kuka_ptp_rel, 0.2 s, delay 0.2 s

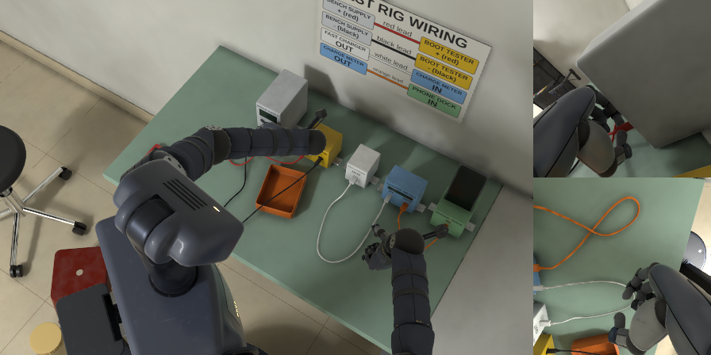R joints 65 9 -90 69 -96 60 -32, 526 115 149, -3 86 -51, -7 -51 -86, 11, tips 18 29 106, 17 66 107, 6 43 74, -10 41 66, -21 39 60. L joints 32 38 -48 50 15 -101 140, 419 561 29, -13 30 -95, 61 -73 -31, 0, tips 16 -37 105, 19 -56 108, 7 -46 62, -10 -43 56, -22 -42 51. Torso joints 870. Base. Camera 72 -418 1569, 17 48 -86, 93 -38 -3

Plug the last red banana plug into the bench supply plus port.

R: GRIP(11.0)
L: PTP_REL {A1 0.76, A2 -0.57, A3 -0.13, A4 -1.69, A5 -0.25, A6 0.77, A7 -0.48}
